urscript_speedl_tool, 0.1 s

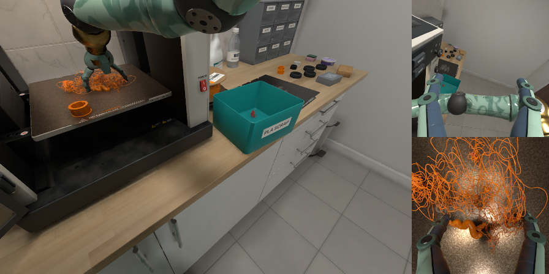R -253 183 418, -29 90 33, 75 0 66, 82, tips 0 -41 97, 0 52 95. L -84 -253 186, 82 20 53, 56 -39 -73, 83, tips 0 50 96, 0 -49 97. Camera 344, 0 65 76, 100 0 0

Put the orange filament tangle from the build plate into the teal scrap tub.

speedl(in_tool([0.027, -0.009, -0.089, 0.00, 0.00, 0.00]), a=5) # right
rq_move(50) # right
set_thumb([0.000, -0.013, 0.002]) # right
set_index([0.000, -0.014, 0.000]) # right
speedl(in_tool([0.000, 0.000, 0.000, 0.00, 0.00, 0.00]), a=5) # left
rq_move(0) # left
set_thumb([0.000, 0.000, 0.000]) # left
set_index([0.000, 0.000, 0.000]) # left
